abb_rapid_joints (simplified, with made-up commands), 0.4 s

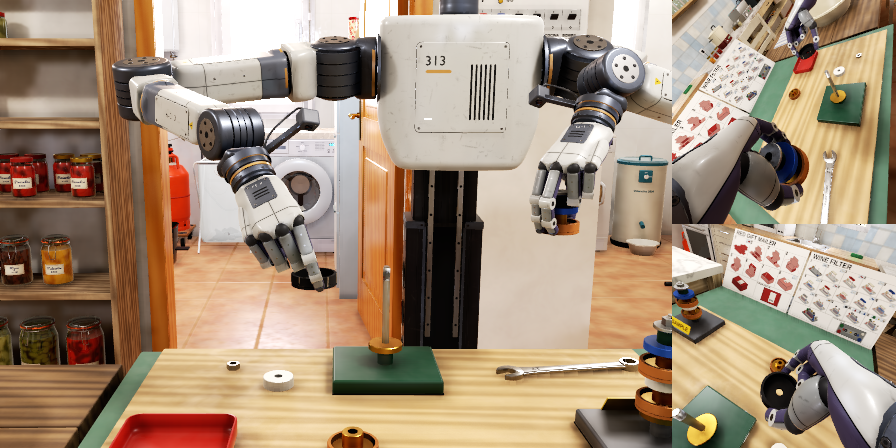R joints 74 70 -88 111 81 -37 37, 531 -228 187, -9 41 -91, 98 21 0, 33, tips 15 13 124, 15 76 125, 6 45 63, -10 43 56, -22 42 51. L joints 59 53 -60 138 58 -77 38, 408 106 235, 0 0 -100, -76 65 0, 51, tips 16 -13 124, 24 -79 126, 6 -79 126, -10 -43 56, -22 -42 51. Torso joints 729. Base. Camera 1378 -158 423, -98 -5 -20, -5 100 0
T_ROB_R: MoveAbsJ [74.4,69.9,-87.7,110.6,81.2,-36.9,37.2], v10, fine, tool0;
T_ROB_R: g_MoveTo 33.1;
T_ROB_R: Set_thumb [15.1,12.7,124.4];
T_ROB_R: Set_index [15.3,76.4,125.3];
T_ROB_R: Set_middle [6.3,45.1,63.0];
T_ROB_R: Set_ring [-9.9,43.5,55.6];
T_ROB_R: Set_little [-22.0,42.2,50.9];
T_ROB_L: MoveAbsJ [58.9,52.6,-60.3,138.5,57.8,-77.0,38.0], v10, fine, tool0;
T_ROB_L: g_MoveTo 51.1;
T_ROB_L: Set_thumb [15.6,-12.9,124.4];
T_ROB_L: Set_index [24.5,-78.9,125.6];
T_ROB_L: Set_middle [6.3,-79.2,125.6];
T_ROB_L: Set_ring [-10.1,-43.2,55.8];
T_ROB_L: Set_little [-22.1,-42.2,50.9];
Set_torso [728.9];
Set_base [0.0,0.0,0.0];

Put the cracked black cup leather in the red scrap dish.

T_ROB_R: MoveAbsJ [72.1,68.3,-89.5,103.8,63.4,-34.3,60.7], v200, fine, tool0;
T_ROB_R: g_MoveTo 18.0;
T_ROB_R: Set_thumb [16.0,30.3,122.3];
T_ROB_R: Set_index [17.1,59.7,122.2];
T_ROB_R: Set_middle [6.3,44.8,62.9];
T_ROB_R: Set_ring [-10.3,42.9,55.8];
T_ROB_R: Set_little [-21.6,42.2,50.8];
T_ROB_L: MoveAbsJ [59.0,52.6,-60.3,138.5,57.8,-77.1,38.1], v10, fine, tool0;
T_ROB_L: g_MoveTo 36.5;
T_ROB_L: Set_thumb [17.1,-31.8,121.4];
T_ROB_L: Set_index [23.5,-69.3,124.4];
T_ROB_L: Set_middle [6.0,-70.2,123.6];
T_ROB_L: Set_ring [-10.2,-43.5,55.7];
T_ROB_L: Set_little [-21.8,-42.2,50.8];
Set_base [0.0,0.1,0.0];
